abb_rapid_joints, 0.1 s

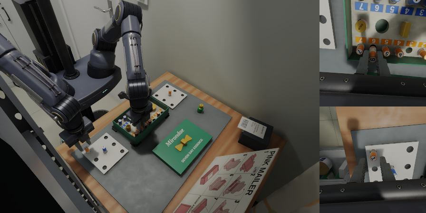R joints -4 24 -5 110 -24 48 15, 423 -236 84, 0 0 -100, -1 100 0, 29. L joints -24 55 5 73 -25 63 41, 530 -18 82, 1 1 -100, 0 100 1, 15. Torso joints 474. Base. Camera 902 -371 784, -41 53 -75, 77 64 3
T_ROB_R: MoveAbsJ [-3.8,24.3,-5.5,110.4,-24.4,47.6,15.4], vmax, fine, tool0;
T_ROB_R: g_MoveTo 28.8;
T_ROB_L: MoveAbsJ [-24.0,55.1,4.7,73.2,-25.0,63.4,40.7], vmax, fine, tool0;
T_ROB_L: g_MoveTo 14.8;
Set_torso [474.3];
Set_base [0.0,0.0,0.0];

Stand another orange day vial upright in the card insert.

T_ROB_R: MoveAbsJ [-3.9,24.3,-5.4,110.3,-24.4,47.7,15.6], vmax, fine, tool0;
T_ROB_L: MoveAbsJ [-23.5,54.8,4.9,73.4,-24.7,63.2,40.3], vmax, fine, tool0;
T_ROB_L: g_MoveTo 11.9;
